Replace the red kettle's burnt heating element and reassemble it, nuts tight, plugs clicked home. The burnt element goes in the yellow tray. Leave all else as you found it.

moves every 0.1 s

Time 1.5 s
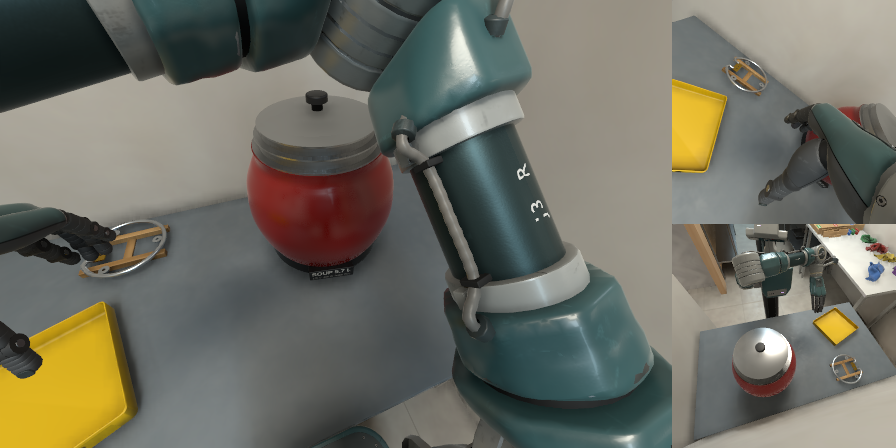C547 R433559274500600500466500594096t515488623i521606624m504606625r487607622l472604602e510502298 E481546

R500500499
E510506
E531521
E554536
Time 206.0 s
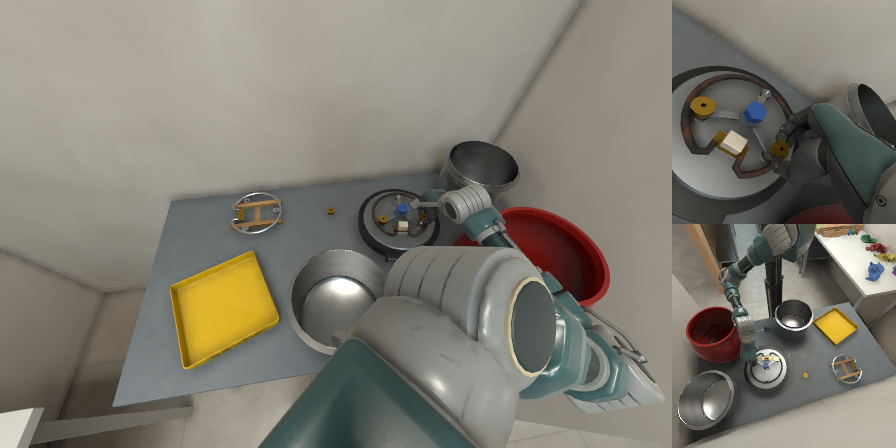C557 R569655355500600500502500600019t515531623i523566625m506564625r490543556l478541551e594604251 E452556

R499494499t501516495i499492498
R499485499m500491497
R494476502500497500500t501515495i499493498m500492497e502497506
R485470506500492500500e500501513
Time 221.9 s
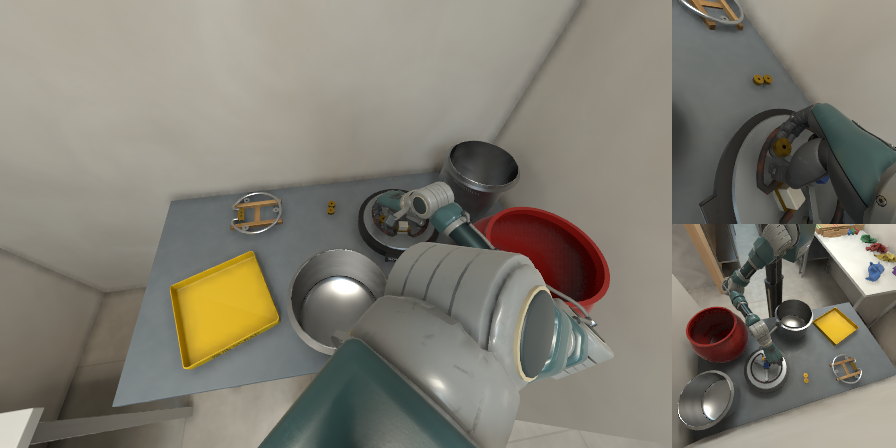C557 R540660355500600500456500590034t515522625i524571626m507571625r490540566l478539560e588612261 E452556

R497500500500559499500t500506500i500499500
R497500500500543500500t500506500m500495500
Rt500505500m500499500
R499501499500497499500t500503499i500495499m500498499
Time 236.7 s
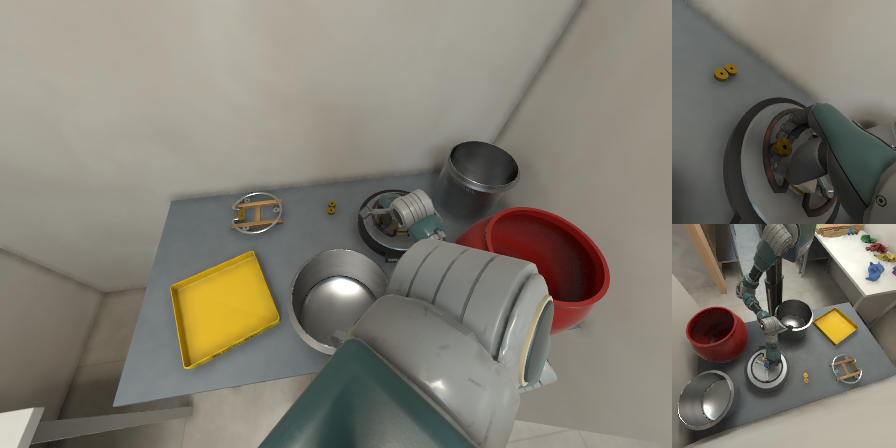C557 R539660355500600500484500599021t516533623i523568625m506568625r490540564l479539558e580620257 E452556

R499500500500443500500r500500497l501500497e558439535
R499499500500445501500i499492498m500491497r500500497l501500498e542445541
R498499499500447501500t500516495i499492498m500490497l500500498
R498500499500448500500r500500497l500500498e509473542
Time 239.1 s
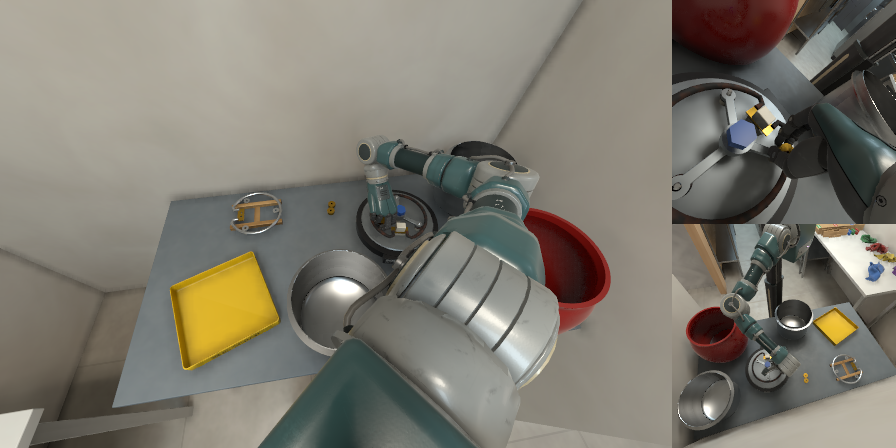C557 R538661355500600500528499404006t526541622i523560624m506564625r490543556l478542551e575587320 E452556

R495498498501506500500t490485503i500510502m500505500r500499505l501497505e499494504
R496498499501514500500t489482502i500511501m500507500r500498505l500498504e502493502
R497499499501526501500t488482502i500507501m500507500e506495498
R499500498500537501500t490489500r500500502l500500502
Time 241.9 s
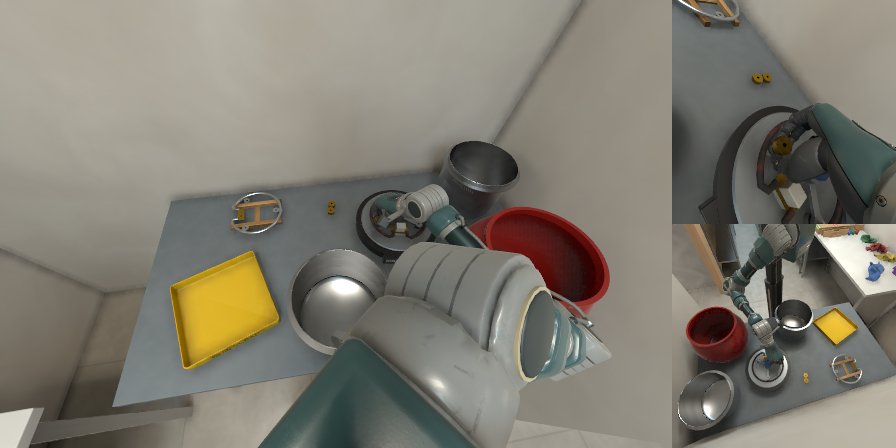C557 R538661354501600500444501583016t516535623i523568625m506564624r490540562l479539556e592607264 E452556

R498498500500446501500r500500497l500500498
R497498499500447501500m500491497r500500497l500500498e507475544
R497498498499444500500
R496498496499440501500t496516494i501490498m500493497r500501498l500501498
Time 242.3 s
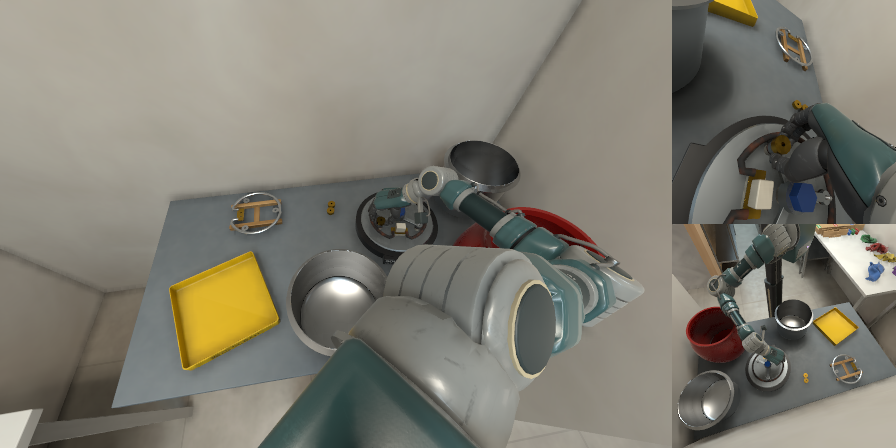C557 R538661355501600501403501523015t520534624i521568624m506561624r491540559l479539553e597595281 E452556

R497498496499437501500
R497498495499437501500t491518493m500497498
R498498496499437500500t485518493m500499499r499501499l500501499
R500497497499437500500t479519493m500501501
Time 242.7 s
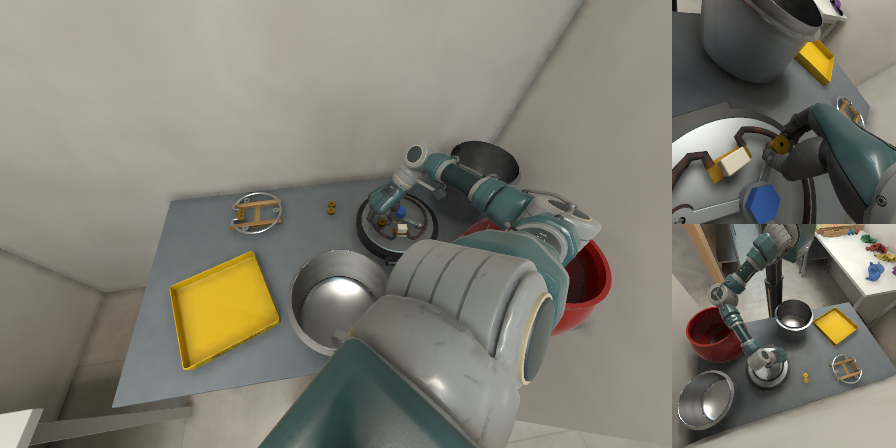C557 R537661354501600501418501442013t532535623i520566624m506558623r490541557l479540552e590589302 E452556

R501497499499437500500
R501498501499437500500t477514495i503490498m501497499r500502499l500501499
R499499502499437500500t486515494m501490496
R498499502499440500500
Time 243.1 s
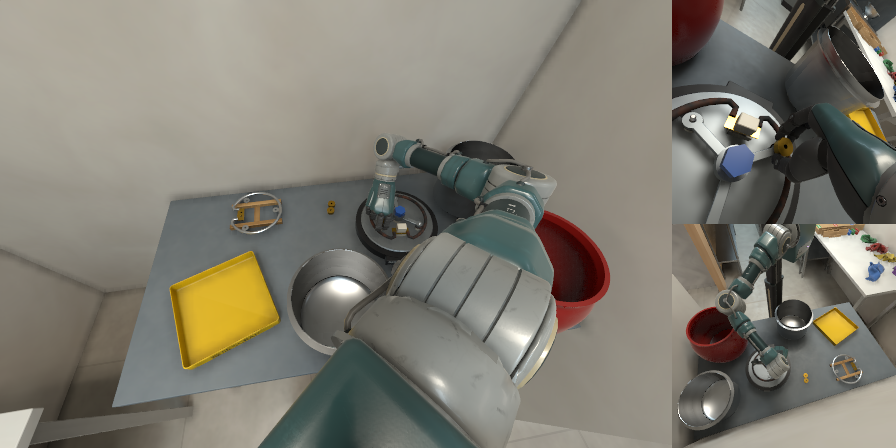C557 R537660354500600500491500400018t515535623i525567625m506569625r490543556l478542551e579586317 E452556

R499499502499458499500t493515494i499492498
R499498501500480499500
Rt500513495i499495498m499482493
Rt503513496
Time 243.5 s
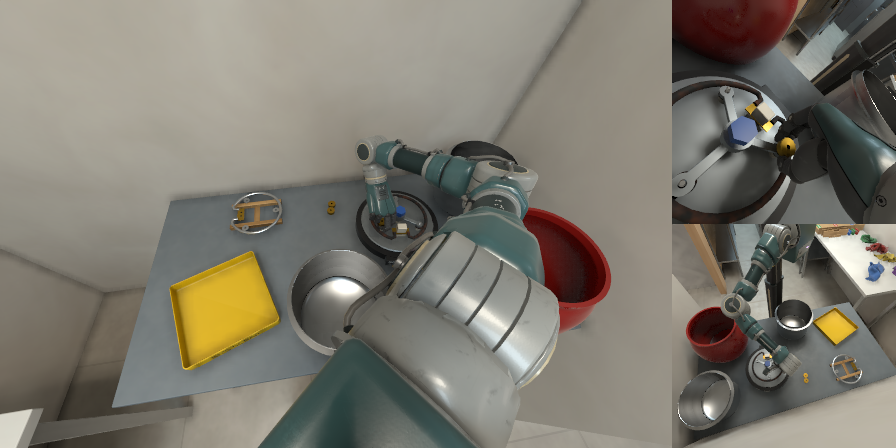C557 R537661355501600500529499404016t508536622i525565625m507570626r490543556l478542550e575587320 E452556

R498497499t503511497i499496499m499484494
R498497497500501500500t501505499i499498500m499494498
R497497494500503500500t499500500i500500501m500501500e502494501
R497497493500509501500t499500499i500501500m500502500e504489502
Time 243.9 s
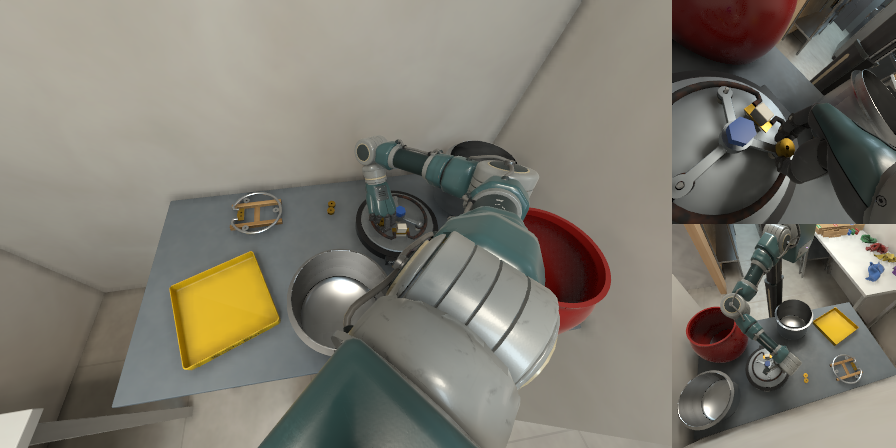C557 R537660354501600500528500404019t509533623i525565625m507570627r490543556l478542550e576586320 E452556

R497498494500517501500t499500499i500502500m500503500e506490500
R498499496500530501500t499500499i500503499m500504500
R499499498501541500500t499498499i500504499m500506500
R501500498501548500500t503493500i500505500m499505499r500499502l500499501e520495485
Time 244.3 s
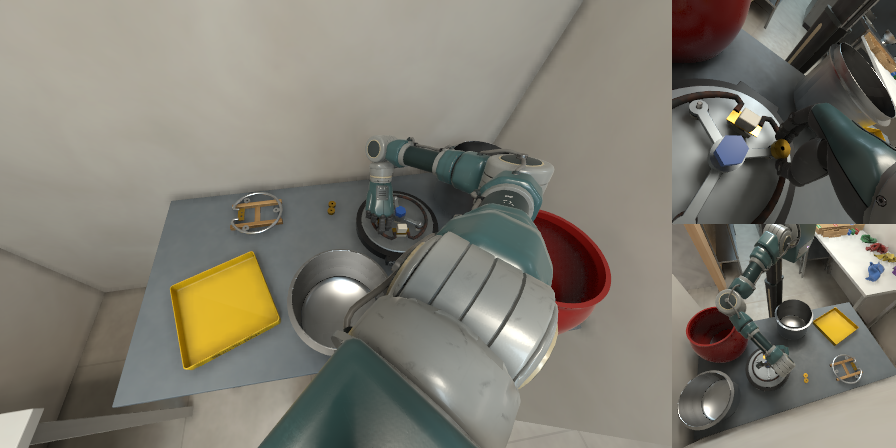C557 R537660353500600500491500400026t508530623i525569625m508574626r490543556l478542550e580582319 E452556

R502500498501553500500t506491501i499502501m499502499r500498506l501498505
R501500497500557501500t505494502m499497500r500499504l501497505
R501499498500559501500t503498501m500496500r500497504l501499506
R501500497501560501500r500498504
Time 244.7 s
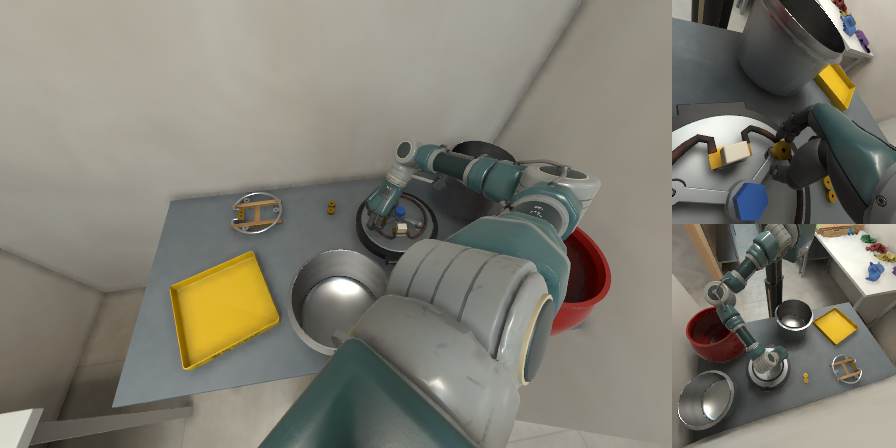C557 R537660353500600500423500436035t512522624i524571625m507573626r490541561l479539556e591581307 E452556

R502500497501560500500t503500500m500498500
R502500495500560500500t507500501i500501500l500500502e521519442
R502501494500560500500t510499501r500501501e511532436
R500501497501560500500t503500500r500501501e495550432
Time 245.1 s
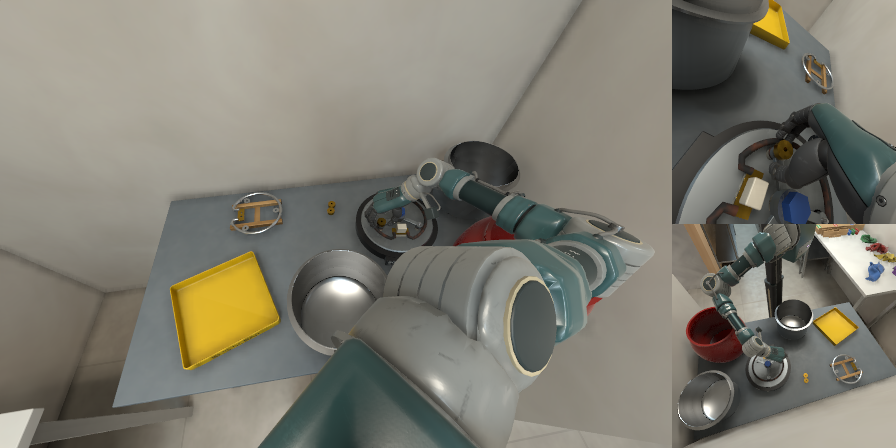C557 R538660352501600499401501515034t515522625i524571626m507571626r490539565l479539559e599589284 E452556

R499501499501557500500t500500499r500501501e486550439
R498500499501555500500t499500500r500500501e479543451
R497501499500555500500i499499500e470544458
R497501500500556500500i499498500m500497500
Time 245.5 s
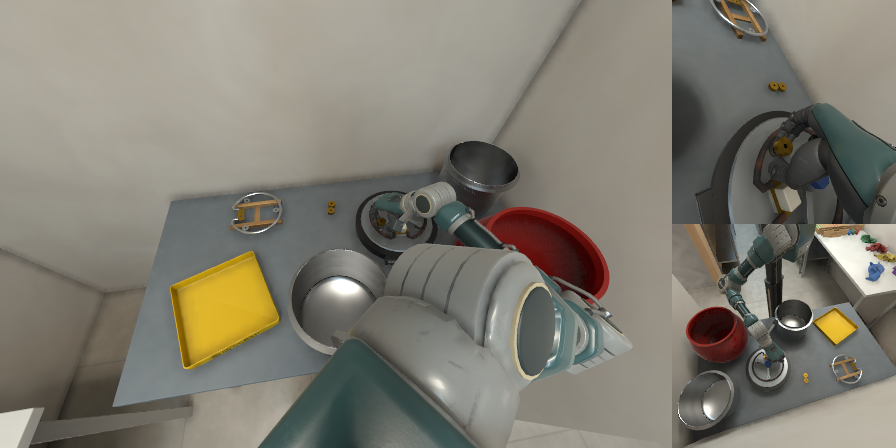C557 R538660352500600500441500581034t516522624i524571625m507572626r490540566l479539559e592608262 E452556

R497501500500558499500t499505500i500495500m500494500e437558471
R497500499500558499500i500499500m500494500
R496500499500541500500t500505500m500494500
Rt501504500i500501500m500498499
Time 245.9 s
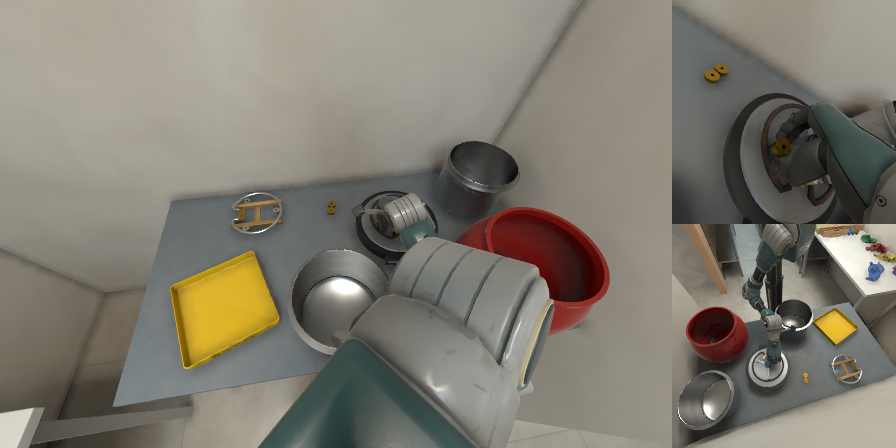C557 R538660353499600500511500599027t514527624i524570626m507568627r490540566l479539559e568628253 E452556

R499501499500496499500t501504500
R500500498500483499500t501503499i500497499m499495498
R501501499499466499500t501510497i499493498m499492497r500501498l500500498
R500501499499451500500t501516495i499490498m499488496r500500497
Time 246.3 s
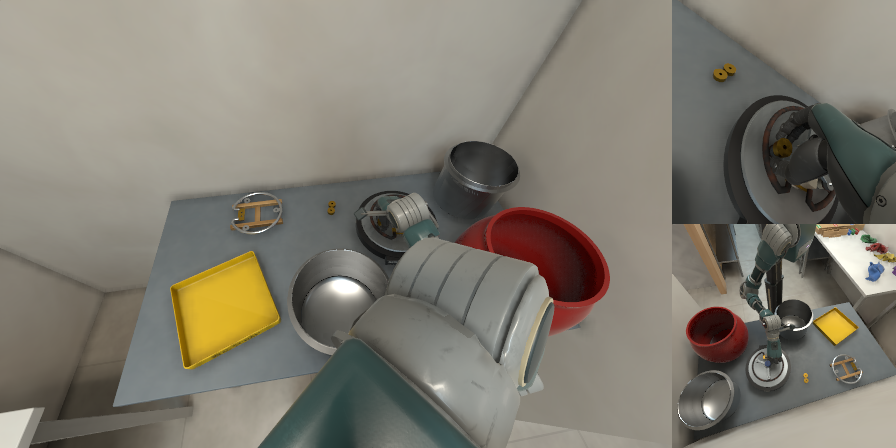C557 R538660353501600500491500600021t516531624i524568625m506566626r490540565l479539559e575623255 E452556

R500500499500444500500t500517494i499490498m500488496r500500497l501500497
R499499499500444501500r500500497e553441538
R498498499500446501500t500515495i499489497m500490496r500500497l501501498
R497497499500447501500r500500497l500500498e518464545
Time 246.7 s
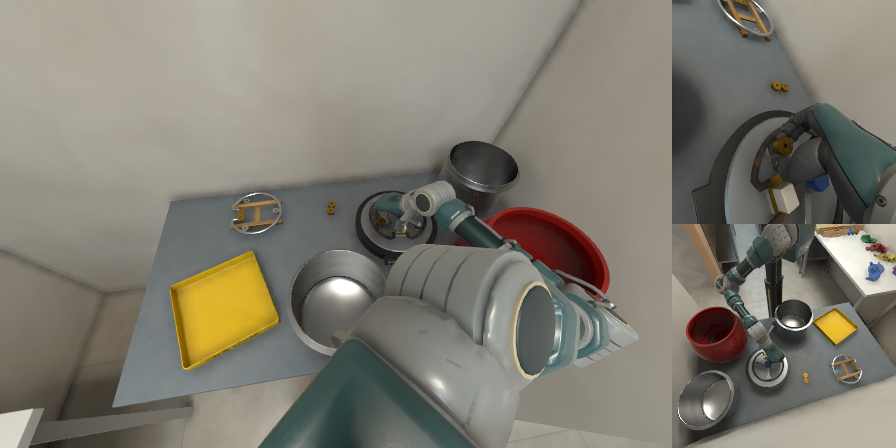C557 R538661353501600500424501565016t518534623i522567625m506563625r490540561l479540556e596601268 E452556

R496498498500445501500t498514495i500490497r500500497l500500498
R496497497499442501500t496515495l500500498
R496497497499439501500t495516494i501491498m500494497r500501498l500501498
R496497497499437501500
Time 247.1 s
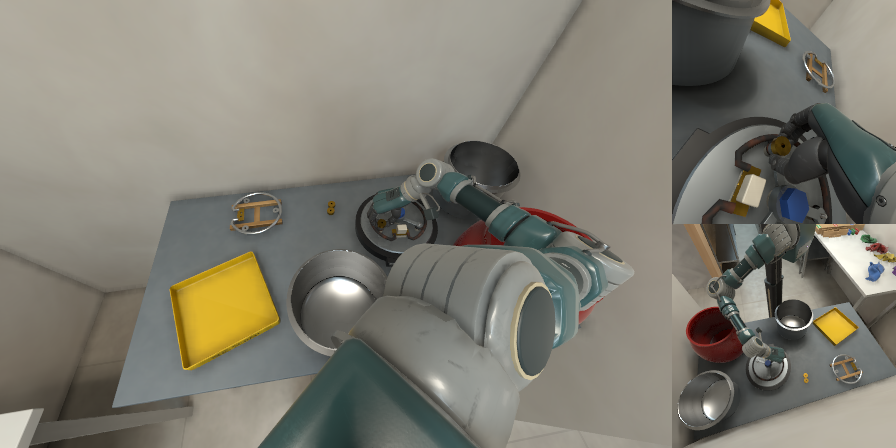C557 R538661353502600501400502494015t521532624i521565624m506559624r491540558l479540553e596593287 E452556

R497497497499437501500t492517494m500497498r499501498l500501498
R498497498499437501500t486517494m500498499
R499496500499438501500t482517494i501493499r500501499
R499496503499438501500t480515494m500494498r500502499l500501499
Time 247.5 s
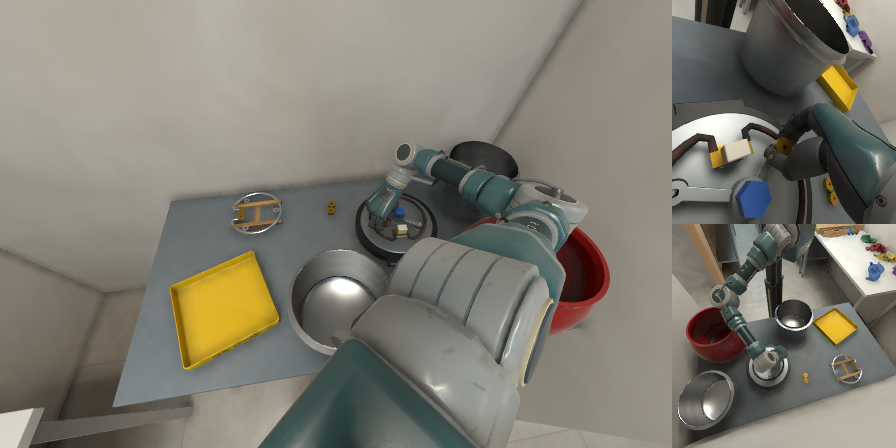C557 R537661352501600500439501421009t532538621i523565624m505559624r490541557l478541551e587587308 E452556

R499496502499437500500
R499496502500437500500t477507497i499489497m501494497
R498496501499445500500
R499496501499466500500
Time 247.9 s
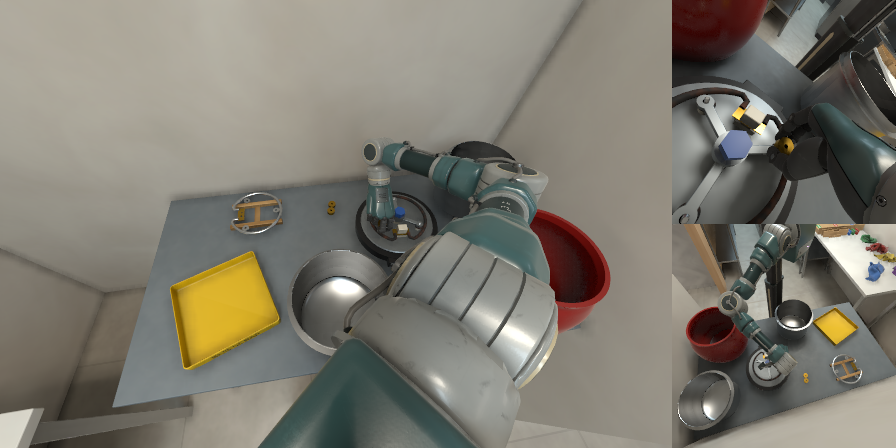C557 R537661353501600501517501402012t524537622i524565625m505563625r490543556l478542551e577586319 E452556

Ri499492498
Rt491511496i500496499m500487495
hold
R497495498t497508497i500499499m500491496
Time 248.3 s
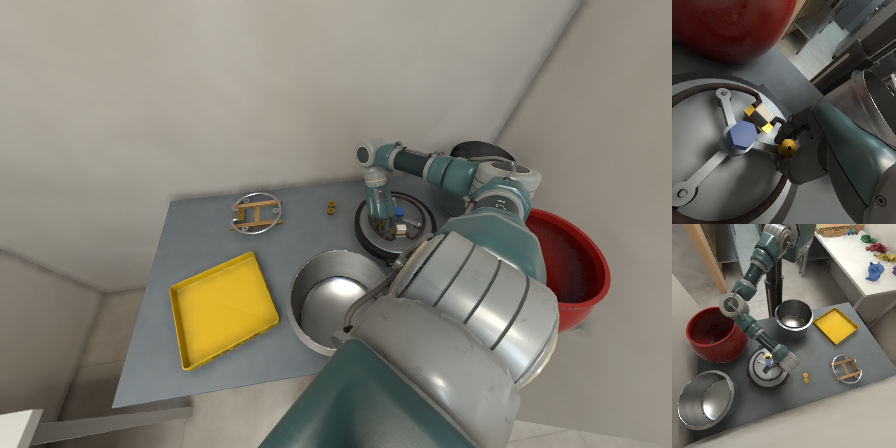C557 R537661353501600500529500404014t512534623i524562624m507565626r490543556l478542551e576587319 E452556

R496495496500501500500t501503499i499500500m499498499
R496495495500504501500t502500500i499501500m499501500e502492503
R497495495500512501500t501500499i500501500m499501499e504488503
R498496497500522501500t500500499i500502500m500502500e506490500
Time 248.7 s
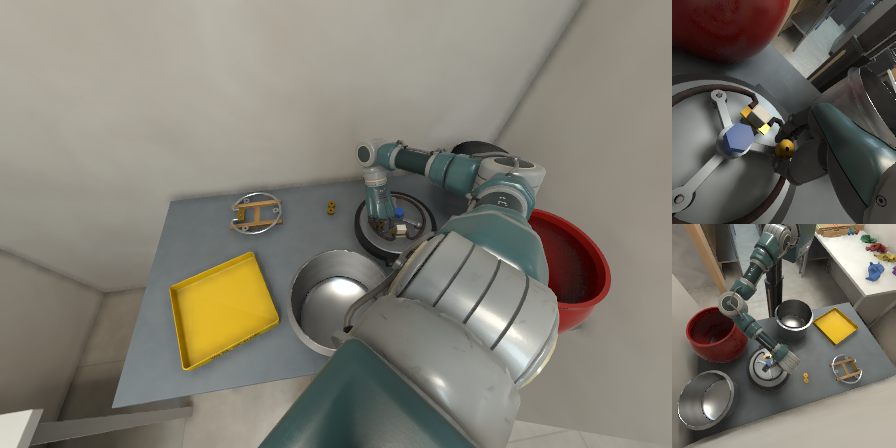C557 R537660352501600500522500403020t514531623i524564625m507567626r490543556l478542551e577584319 E452556

R498498497500534501500t500500499i500502500m500502500
R499499498501544500500t500496500i499506500m500505499r500499502l500499501e516495489
R500499498501551500500t500494501i499506500m500504499r500497503l501497503
R501500498500554500500t501493501m500502499r500498506l500499504e526498474
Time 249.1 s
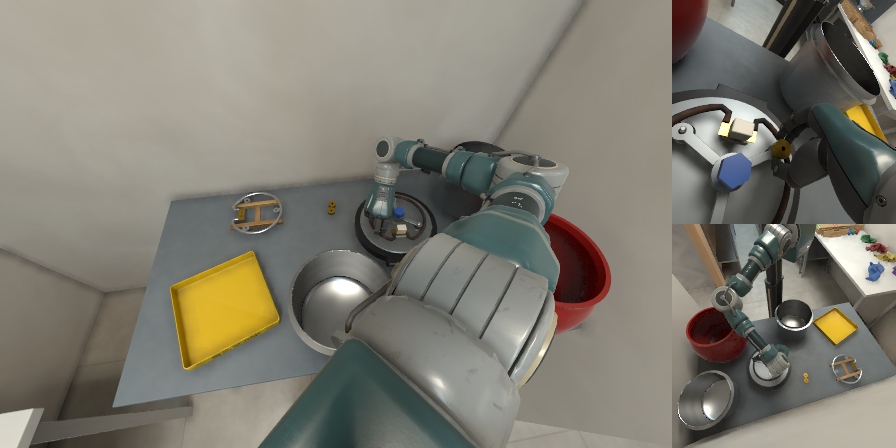C557 R536660351501600500466500406030t514526623i524570625m507572625r490541558l478541552e584580316 E452556

R501500498500557501500i500501500r500499504l500499503
R501500497500559501500t501498500m500499500r500500503l501499505
R502500497501560500500t501500500r500500502
R502500497501561500500r500500502l501500504
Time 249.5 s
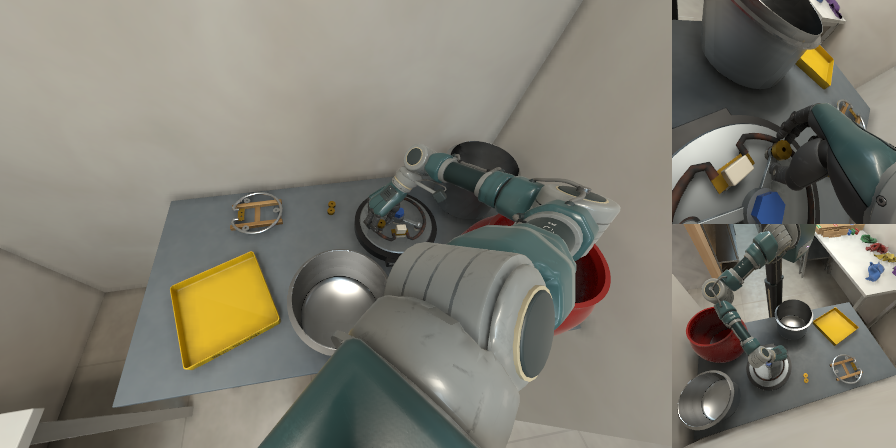C557 R537660351501600499408500461035t514522624i524571625m507572625r490540562l479539558e595584299 E452556

R501500497501561500500r500500502l500500502e517524439
R500500498501560500500r500500502e504539434
R499500498501559500500r500500502e489551433
R498500498501557500500e481548442
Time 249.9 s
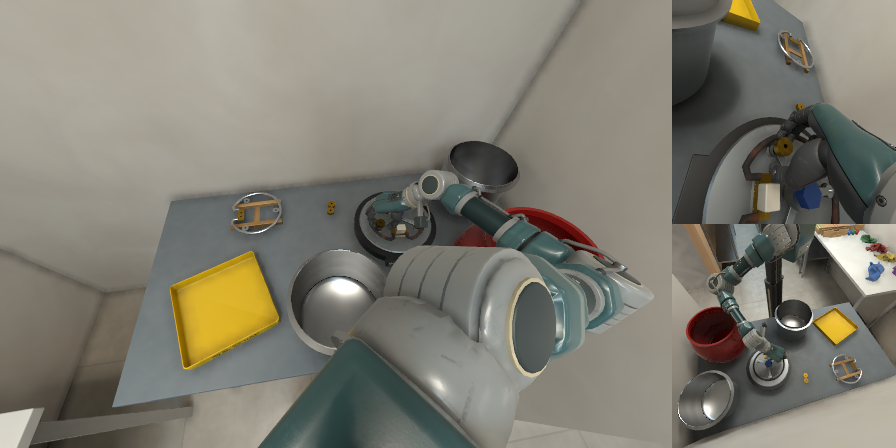C557 R538660351501600499410501543034t515522624i524571625m507572625r490540565l479539560e598598273 E452556

R497500499501556500500e473546452
R497500500501556500500
R497500500500558500500t500503500i500501500m500495500e443556466
R497500499500559499500t500509500
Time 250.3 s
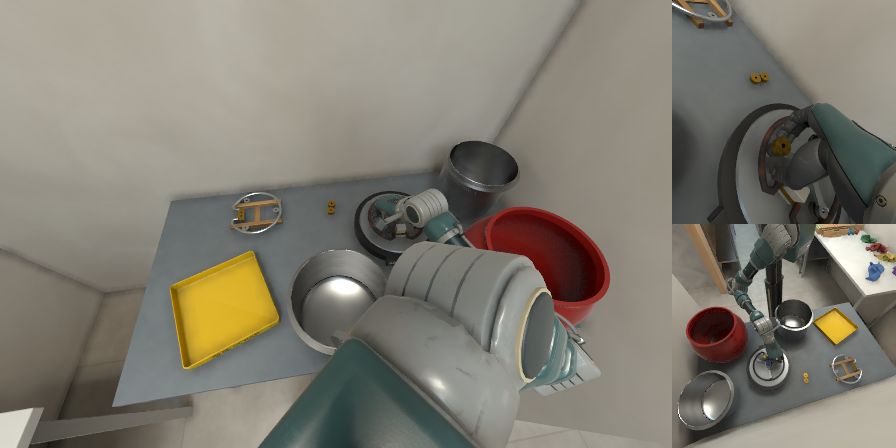C557 R537660351500600500468500595033t515523624i524572625m507570625r490540566l479539560e583617256 E452556

R496500499500551499500t500503500m500495500
R497500500500529499500t500503500m500495500
R499501499500506499500t500503500i500501500m499498499
R501501499500489500500t500503500
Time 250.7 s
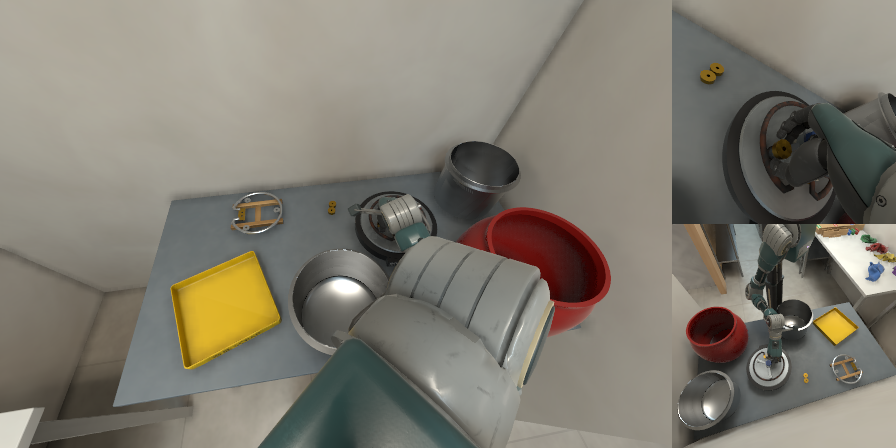C557 R538660351500600500513500599027t515528624i524573625m507568626r490540566l479539560e566629252 E452556

R501500498500475500500t500499500m499497499
R501500499499458499500t500504499i500497500m500493498r500500499l500500499
R500500499499445500500t501512496i499493499m500491497r500500497l501500497
R499500500499442501500t502519494i499490498m500489496e563440537
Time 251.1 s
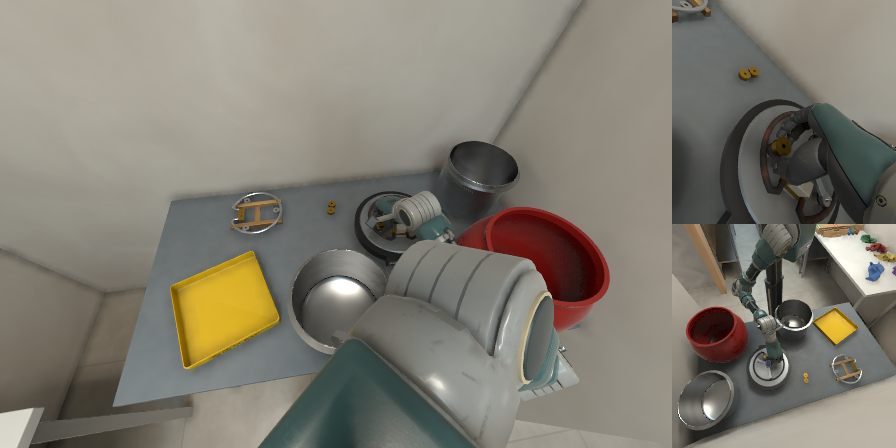C557 R538660352501600499462501593020t516532623i524571625m506564625r490540564l479539558e585615257 E452556

R498499499500443501500r500500497l501501497
R497497499500444501500t500514495i499491498m500490496r500500497l501500497e527456546
R497497499500444501500t500512496l500500498
R496497498500442501500t500513495r500500497l500500498
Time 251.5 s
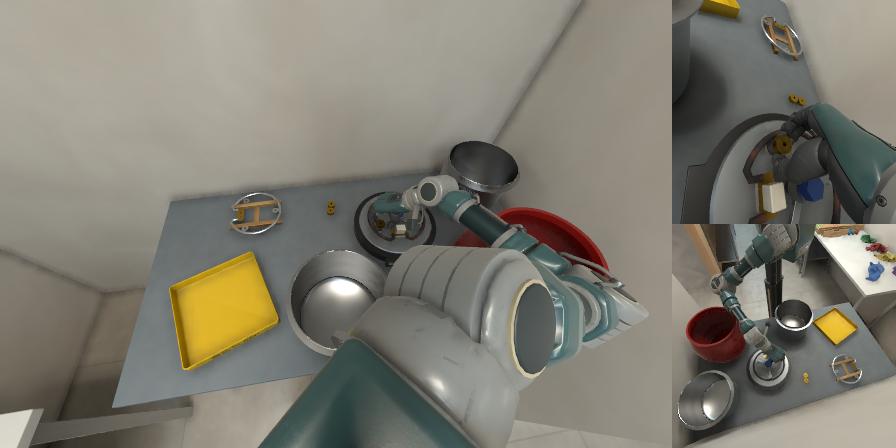C557 R538661351502600500408502539015t516535623i522569624m506561624r490540561l479539555e597597274 E452556

R496497497499440501500t500514495l500500498
R496497496499438501500t500515495m500494498r500501497l500501498
R497497496499437501500t495516495m500496499l500501498
R498497497499437501500t489516494m500498499
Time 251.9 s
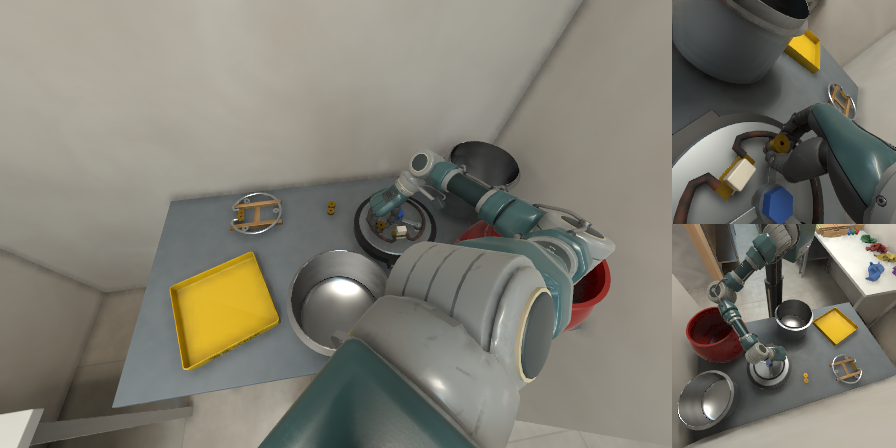C557 R537661351501600501409501458014t528534623i521568624m506557623r490541557l479540552e593591295 E452556

R499497498499437501500t483516494r499501499l500501499
R499497500499438500500t480516494i500492499m500495499
R500497501499438500500t497508498m500494498r500501499l500501499
R500498501500439500500m500494498r500502499
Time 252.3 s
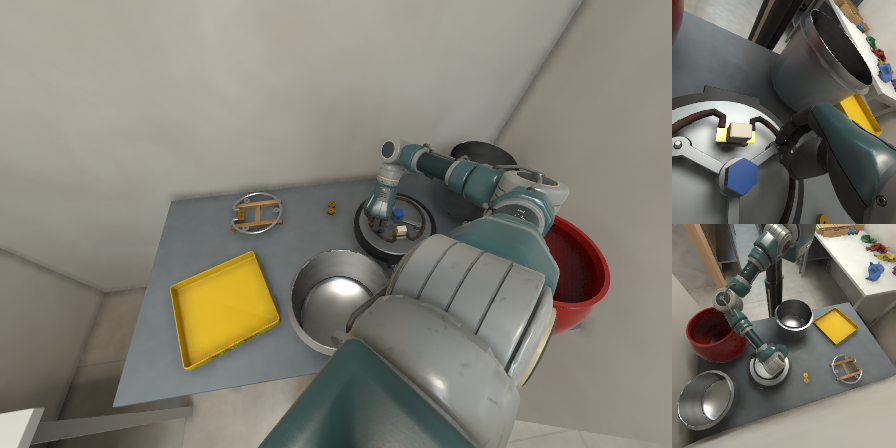C557 R536660351500600500473500404000t513548619i523561624m506556623r490542556l478541551e582586314 E452556

R500498500500442500500t502483506i501500502m500507502r500499507l501498506
R500498499500461499500i501501502
R500499499500483499500i501502502m500510503
Ri500501500m501507502
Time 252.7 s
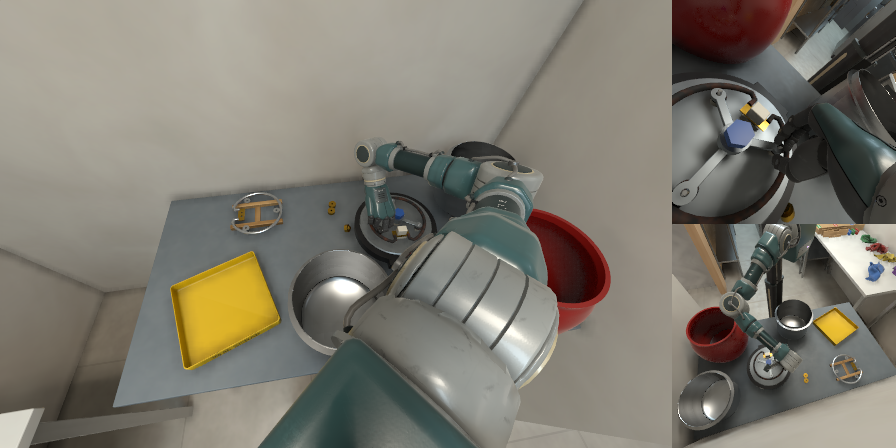C557 R536660352500600500529500404014t515533624i524562626m506561625r490541563l479539557e577586319 E452556

R501500498m501505502r500500502l500500502
Rr500500502
Rm500500501r500500502l500500502
Rm500499500
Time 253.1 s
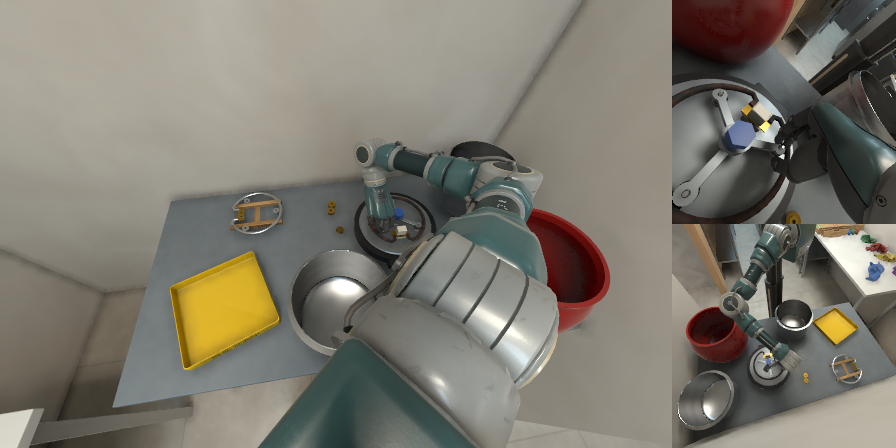C557 R536660352500600500529500404018t515531625i524562625m507565626r490541565l479539559e577586319 E452556

hold
Rm500499499
Rm500498499
hold
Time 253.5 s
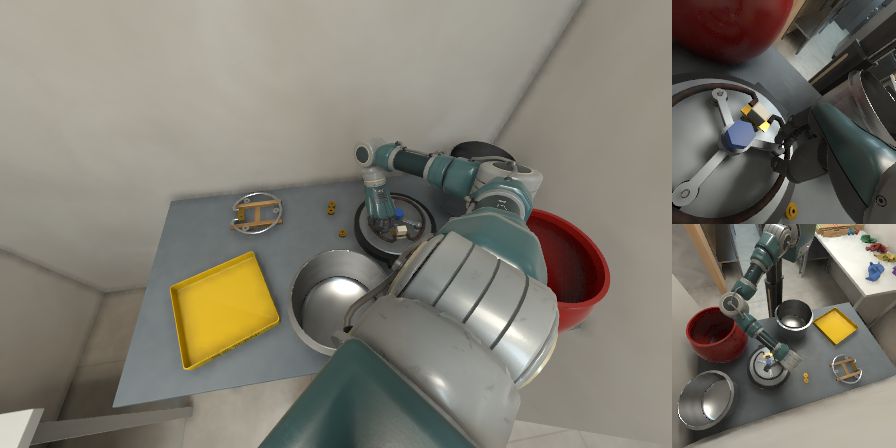C557 R536660352500600500529500404017t515531625i524563625m507564626r490541566l479539560e577586319 E452556

R500496499t500496500i500504500m500503500
R500487499t500491500i500509500m499510500e503487504
R494481500501500497500t500489500i500511500m500512500e499485508
R475485502502502491500m500507500
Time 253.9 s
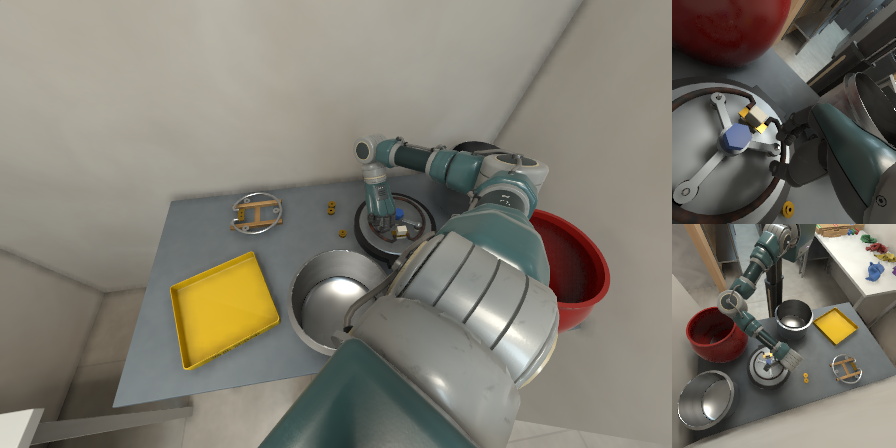C557 R535656352502600501529500404033t515523625i524571625m506572626r490541566l479539560e577583321 E452556

R456494505503503485500e457529515
R446504507504504482500e442528521
R448511508505504480500e437514524
R456524506506505479500e435512519
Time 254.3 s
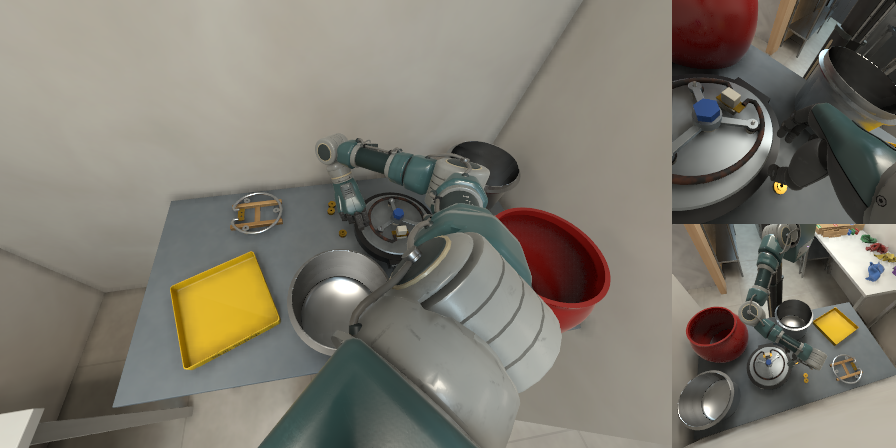C557 R518657355525597505524498403040t515519625i524574625m506574626r490541566l479539560e557592328 E452556

R465535505506504479500e432517510
R477536502505503482500e441516503
R486529500504502488500e456510500
R495516499503501494500e476504500
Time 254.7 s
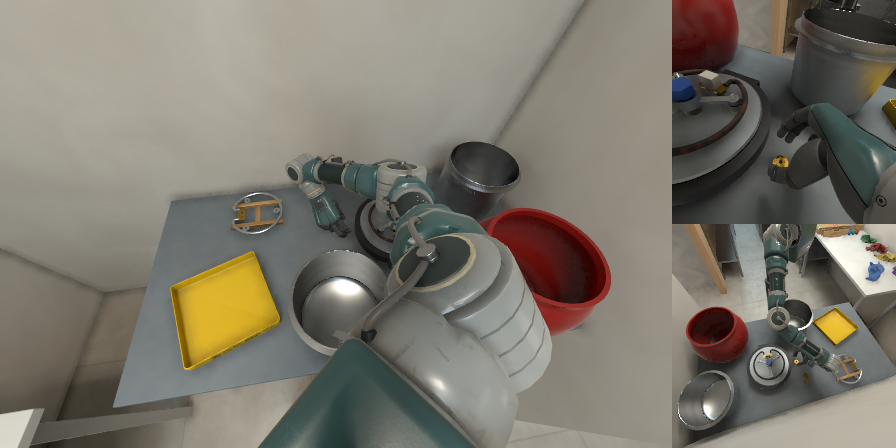C557 R508670357549587509519499402040t515519625i524574625m506574626r490541566l479539560e534597331 E452556

R499506499
hold
hold
hold
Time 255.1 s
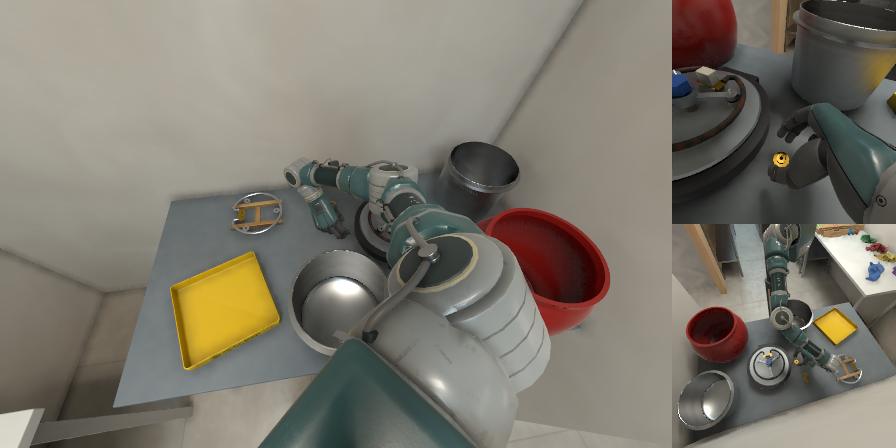C557 R507672357550586510519500402040t515519625i524574625m506574626r490541566l479539560e531598331 E452556

hold
R501499498
R501499497
hold
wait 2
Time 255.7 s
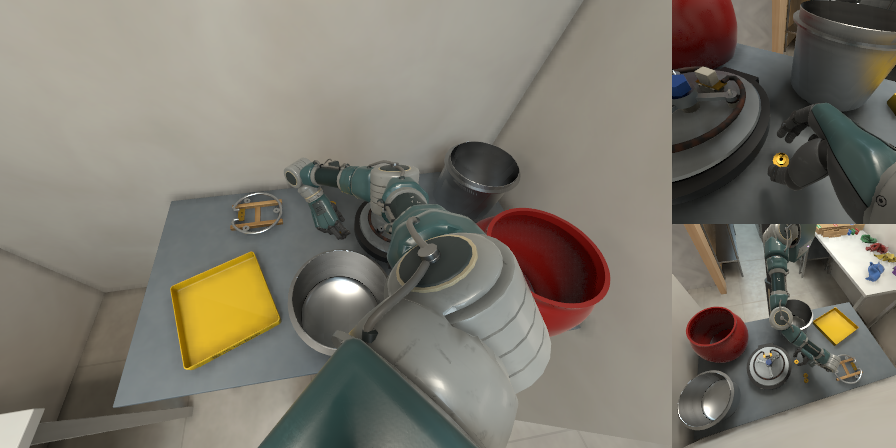C557 R508672357550586510519500402040t515519625i524574625m506574626r490541566l479539560e532598331 E452556

R500504499t500501500i500499500m500499500
R499510499
R498514498
R498514498
